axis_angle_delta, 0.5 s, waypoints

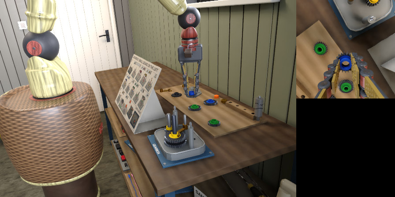R 602 -15 171, 0 1 -100, -97 24 0, 21. Base. Camera 428 -911 494, -1 93 -36, 99 -3 -10

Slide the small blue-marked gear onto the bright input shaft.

position: -6.7 -9.3 2.3; rotation: -0.18 0.08 0.98 2.2; gripper: 1.2
base: 0.0 0.0 0.0
